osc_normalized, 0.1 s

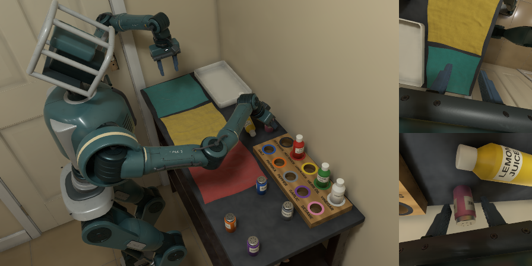R 680 -20 843, 51 16 -85, -29 96 0, 57. L 373 246 1056, 1 -1 -100, -100 -1 -1, 50. Base. Camera 89 -1001 1897, 21 69 -69, 92 -38 -11

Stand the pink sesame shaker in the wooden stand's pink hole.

[0.000, 0.000, 0.000, 0.000, 0.000, 0.000, 0.05, 0.000, 0.000, 0.000, 0.000, 0.000, 0.000, 0.08, 0.000, 0.000, 0.000]
